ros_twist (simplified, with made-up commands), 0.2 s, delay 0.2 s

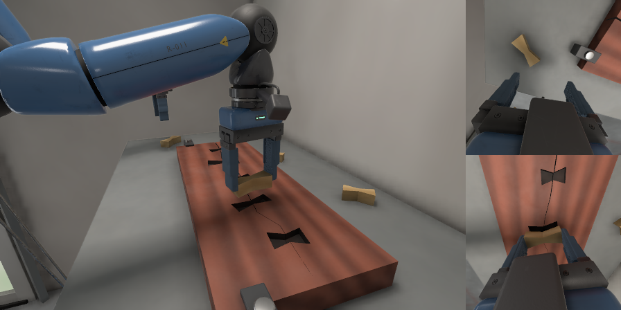R 565 -224 52, 0 0 -100, 100 5 0, 69. L 507 301 89, 0 0 -100, 0 -100 0, 94. Base. Camera 378 -546 228, 40 85 -34, 90 -44 -3

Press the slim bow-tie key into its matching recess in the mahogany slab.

right_twist: {linear: {x: 0.001, y: 0.000, z: -0.019}, angular: {x: 0.00, y: 0.00, z: 0.00}}
right_gripper: {position: 0.060}
left_twist: {linear: {x: 0.000, y: 0.000, z: 0.000}, angular: {x: 0.00, y: 0.00, z: 0.00}}
left_gripper: {position: 0.094}
cmd_vel: {linear: {x: 0.000, y: 0.000}, angular: {z: 0.00}}
